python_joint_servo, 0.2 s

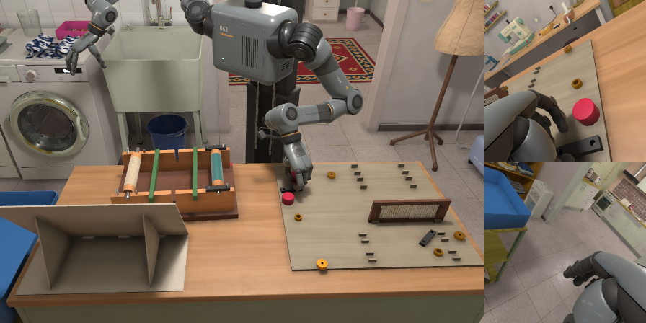R joints 50 135 -73 114 -78 33 -155, 424 -510 224, 0 0 -100, 91 -42 0, 96, tips 17 -13 122, 29 106 123, 6 107 125, -18 107 121. L joints -31 31 -11 139 -14 -96 83, 329 378 34, 0 0 -100, -41 -91 0, 15, tips 17 -24 108, 26 -68 109, 6 -44 75, -13 -40 66. Torso joints 703. Base. Camera 1203 823 839, -64 -48 -60, -61 80 1
right.servo_j([0.876, 2.362, -1.266, 1.988, -1.368, 0.577, -2.699])
right.gripper.move(0.096)
right.move_thumb(0.017, -0.013, 0.122)
right.move_index(0.029, 0.106, 0.123)
right.move_middle(0.006, 0.107, 0.125)
right.move_ring(-0.018, 0.107, 0.121)
left.servo_j([-0.547, 0.544, -0.190, 2.427, -0.250, -1.678, 1.440])
left.gripper.move(0.015)
left.move_thumb(0.017, -0.024, 0.108)
left.move_index(0.026, -0.068, 0.109)
left.move_middle(0.006, -0.044, 0.075)
left.move_ring(-0.013, -0.040, 0.066)
torso.move(0.703)
base.move(0.000, 0.000, 0.000)

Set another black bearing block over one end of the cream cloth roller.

left.servo_j([-0.542, 0.544, -0.195, 2.416, -0.251, -1.678, 1.440])
left.move_thumb(0.018, -0.025, 0.107)
left.move_ring(-0.013, -0.041, 0.066)
